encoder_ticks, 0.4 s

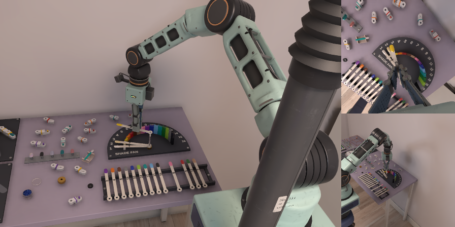R joints -4 59 26 78 -30 49 -22, 587 199 884, 0 0 -100, 87 -50 0, 9. Torso joints 438. Base. Camera -345 382 1626, 77 -25 -58, -25 -96 9
2008,2723,2347,2940,1706,2609,1799,9,438,0,0,2048

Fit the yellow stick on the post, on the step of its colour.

2006,2731,2344,2936,1705,2603,1799,0,438,0,0,2048
